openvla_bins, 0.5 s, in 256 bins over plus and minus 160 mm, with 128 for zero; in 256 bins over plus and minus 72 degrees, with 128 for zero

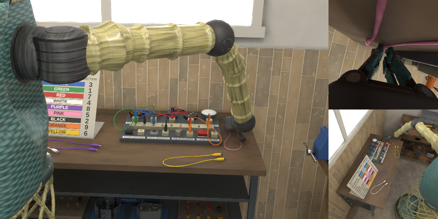R 291 65 1977, -13 6 99, -99 3 -13, 11. Base. Camera 775, 2 -94 -35

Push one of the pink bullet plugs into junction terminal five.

120 70 106 121 134 126 0 128 128 128
